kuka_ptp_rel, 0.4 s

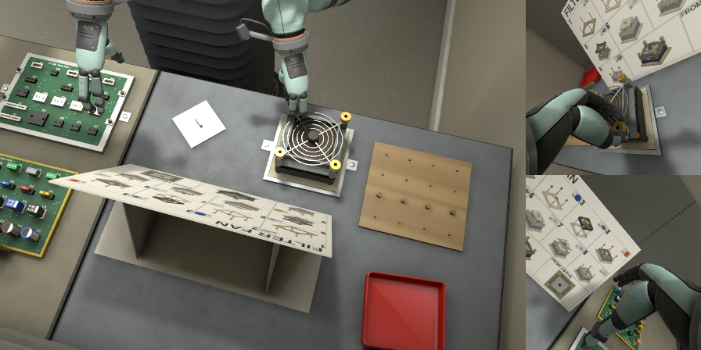R joints 121 25 -119 104 -126 59 -81, 462 13 244, 0 0 -100, 100 0 0, 81, tips 13 -10 103, 18 89 104, 3 90 105. L joints -3 39 -20 133 41 -117 106, 339 298 102, 1 0 -100, -83 -55 -1, 17, tips 13 -24 105, 21 -53 106, 6 -55 106. Torso joints 376. Base. Camera 843 374 933, -38 -10 -92, -25 97 0

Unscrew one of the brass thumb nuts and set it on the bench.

R: PTP_REL {A1 -0.19, A2 0.38, A3 -0.14, A4 0.07, A5 -0.14, A6 -0.30, A7 -0.03}
L: PTP_REL {A1 0.37, A2 27.05, A3 -4.09, A4 -4.34, A5 11.16, A6 53.97, A7 -53.35}
L: GRIP(23.2)
L: SET_thumb({thumb_x 0.1, thumb_y 2.3, thumb_z -0.9})
L: SET_index({index_x -0.1, index_y -1.3, index_z -0.1})
L: SET_middle({middle_x 0.0, middle_y -1.7, middle_z 0.0})
